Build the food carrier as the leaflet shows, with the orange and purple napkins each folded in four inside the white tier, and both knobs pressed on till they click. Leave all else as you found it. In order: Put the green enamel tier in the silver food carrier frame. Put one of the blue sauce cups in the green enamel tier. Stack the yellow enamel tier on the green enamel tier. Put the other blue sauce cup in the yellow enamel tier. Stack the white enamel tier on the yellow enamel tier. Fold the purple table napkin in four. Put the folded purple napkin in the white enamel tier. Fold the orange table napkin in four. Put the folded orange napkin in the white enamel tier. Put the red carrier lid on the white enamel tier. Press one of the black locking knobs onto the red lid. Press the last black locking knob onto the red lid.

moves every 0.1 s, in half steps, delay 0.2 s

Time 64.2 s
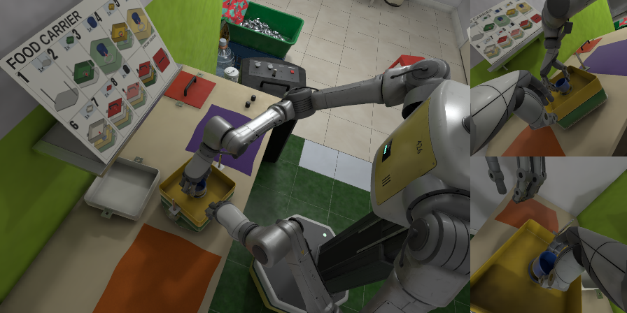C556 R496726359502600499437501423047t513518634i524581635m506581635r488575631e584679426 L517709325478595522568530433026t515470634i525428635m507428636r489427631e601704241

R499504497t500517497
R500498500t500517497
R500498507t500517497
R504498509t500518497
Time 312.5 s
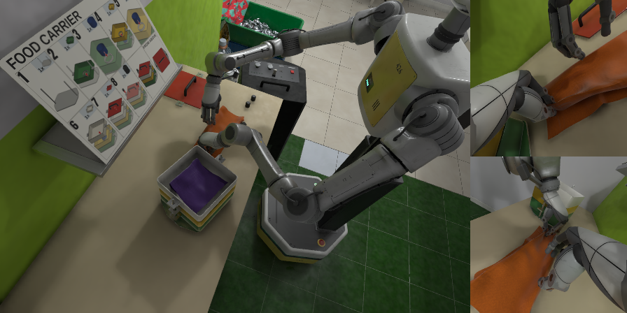C556 R508736452516598492470497405056t513515634i525586635m507587635r489587631e585677515 L504747412500600500592500461000t517459635i526446636m506447636r489449632e578688329

L499488502494500490500t502479492
L499486502495500488500t502479492
L497488501496500486500t502479492
L497486501494500487500t502479492
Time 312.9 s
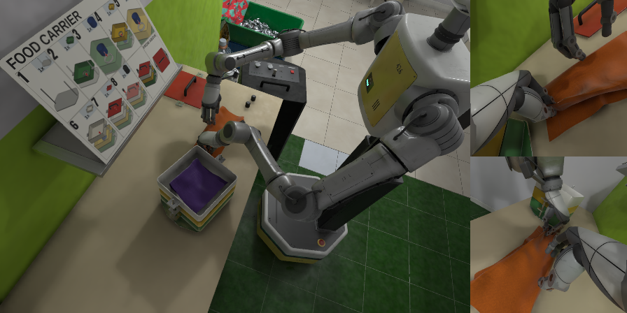C556 R508736452516598492470497405056t513515634i525586635m507587635r489587631e585677515 L504746412506600497592494462000t517459635i525446636m505448636r489449632e575685331

L500486500494500487500t502479492
L500486500495500488500t502479492
L499486502495500488500t502479492e475476516
L497486501495500488500t502479492
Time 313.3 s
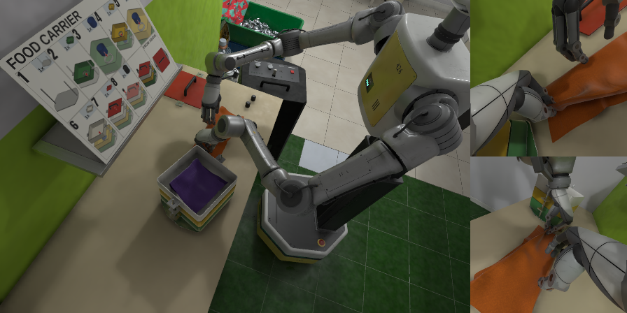C556 R508736452516598492470497405056t513515634i525586635m507587635r489587631e585677515 L504744412516599493591483462000t517459635i525446636m505448636r489449632e570682333

L498488499494500487500t502479492
L499488502494500487500t502479492
L499488502495500488500t502479492
L498488499497500489500t502479492
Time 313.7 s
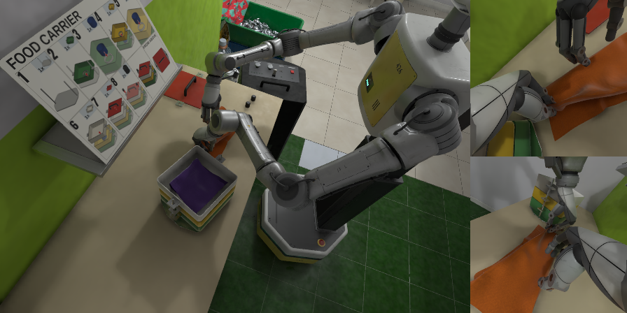C556 R508736452516598492470497405056t513515634i525586635m507587635r489587631e585677515 L503741412525596489589473463000t517459635i525446636m505448636r489449632e565677337

L501490498t502479492
L501494498499500497500t502479492
Lt502479492
Lt502479492
